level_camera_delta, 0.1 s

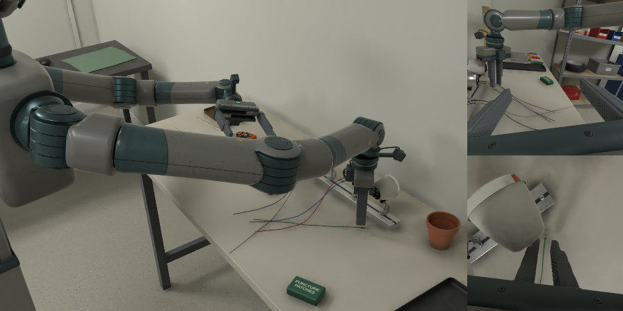R 283 874 1123, 0 100 0, -22 0 -98, 21. L 1 712 1328, 29 15 -94, -90 -30 -33, 128. Camera 912, -4 50 86, 100 7 0

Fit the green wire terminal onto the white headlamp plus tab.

R500503500500500500500 L500500500
